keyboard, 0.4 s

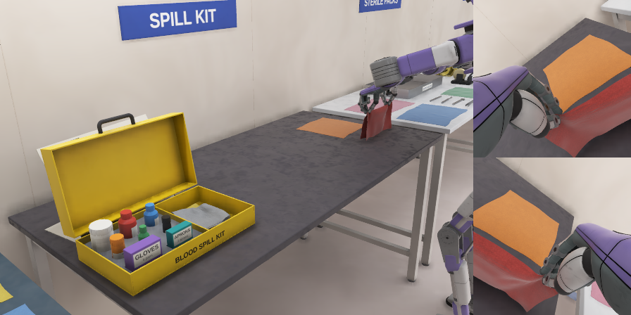R 694 512 2065, -5 100 5, -73 -7 68, 0, tips 17 41 123, 26 51 125, 9 52 125, -10 44 56. L 563 512 1922, -6 100 4, 74 7 -67, 0, tips 16 -44 122, 25 -55 124, 5 -53 123, -10 -43 55. Base. Camera 649, -1 35 94, 100 4 0

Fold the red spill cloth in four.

R> d18 f28 s17 i3 j3 L> d19 f28 s17 i3 j3
